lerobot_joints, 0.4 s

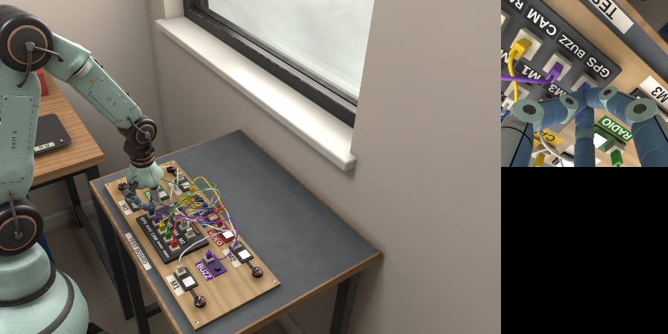R joints 9 6 135 3 30 -90, 302 -49 69, 0 0 -100, 20 98 0, 0, tips 0 -5 145, 8 4 147, -7 4 147. Torso joints 227. Base. Camera -310 -828 934, 64 46 -61, 59 -81 0
{"j1.pos": 8.9, "j2.pos": 5.8, "j3.pos": 134.8, "j4.pos": 3.3, "j5.pos": 29.9, "j6.pos": -90.0, "grip.pos": 0, "thumb_x.pos": 0.0, "thumb_y.pos": -5.3, "thumb_z.pos": 145.3, "index_x.pos": 8.4, "index_y.pos": 3.6, "index_z.pos": 146.8, "middle_x.pos": -7.0, "middle_y.pos": 4.2, "middle_z.pos": 147.1, "t1.pos": 227.3, "forward.pos": 0.0, "left.pos": 0.0, "turn_left.pos": 0.0}

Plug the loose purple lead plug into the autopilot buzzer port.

{"j1.pos": 8.7, "j2.pos": 5.1, "j3.pos": 134.6, "j4.pos": 2.8, "j5.pos": 30.6, "j6.pos": -89.4, "grip.pos": 16, "thumb_x.pos": 0.0, "thumb_y.pos": -20.9, "thumb_z.pos": 146.7, "index_x.pos": 16.9, "index_y.pos": 9.6, "index_z.pos": 146.2, "middle_x.pos": -16.5, "middle_y.pos": 9.7, "middle_z.pos": 146.5, "t1.pos": 227.5, "forward.pos": 0.0, "left.pos": 0.0, "turn_left.pos": 0.0}
